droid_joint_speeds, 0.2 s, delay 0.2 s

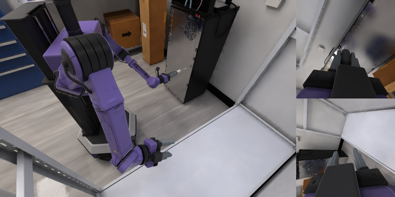R joints 145 25 -45 123 -100 76 57, 440 -445 720, 81 31 -50, -21 -64 -74, 47. L joints 23 25 119 75 -87 87 111, 601 243 547, 89 46 0, -42 81 -41, 29. Torso joints 523. Base. Camera 354 -671 1312, 2 65 -76, 100 -6 -3

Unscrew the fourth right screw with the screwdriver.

[0.00, 0.00, 0.00, 0.00, 0.00, 0.00, 0.00, 0.50, 0.00, 0.01, 0.00, 0.01, 0.00, 0.00, -1.93, 0.79, 0.002, 0.000, 0.000, 0.00]
